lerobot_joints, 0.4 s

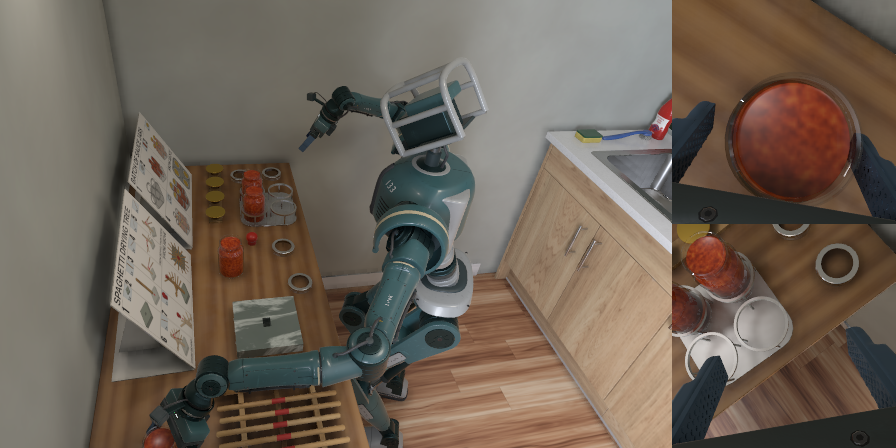R joints 63 76 -40 129 -104 92 49, 429 -321 234, 52 0 -85, -3 -100 -2, 88. L joints 38 79 -39 65 -115 56 32, 470 720 76, 40 39 -83, 69 -72 0, 97. Torso joints 325. Base. Camera 137 1159 1082, 8 -78 -62, -98 -18 10
{"right_j1.pos": 63.1, "right_j2.pos": 75.8, "right_j3.pos": -39.9, "right_j4.pos": 128.7, "right_j5.pos": -104.1, "right_j6.pos": 91.7, "right_j7.pos": 48.9, "right_grip.pos": 80, "left_j1.pos": 38.4, "left_j2.pos": 79.0, "left_j3.pos": -39.4, "left_j4.pos": 65.2, "left_j5.pos": -114.9, "left_j6.pos": 56.0, "left_j7.pos": 32.0, "left_grip.pos": 88, "t1.pos": 324.8, "forward.pos": 0.0, "left.pos": 0.0, "turn_left.pos": 0.0}

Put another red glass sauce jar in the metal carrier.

{"right_j1.pos": 63.1, "right_j2.pos": 75.8, "right_j3.pos": -39.9, "right_j4.pos": 128.7, "right_j5.pos": -104.1, "right_j6.pos": 91.8, "right_j7.pos": 48.9, "right_grip.pos": 80, "left_j1.pos": 38.7, "left_j2.pos": 78.7, "left_j3.pos": -39.3, "left_j4.pos": 64.6, "left_j5.pos": -114.5, "left_j6.pos": 56.5, "left_j7.pos": 31.3, "left_grip.pos": 57, "t1.pos": 324.8, "forward.pos": 0.2, "left.pos": 0.1, "turn_left.pos": 0.0}
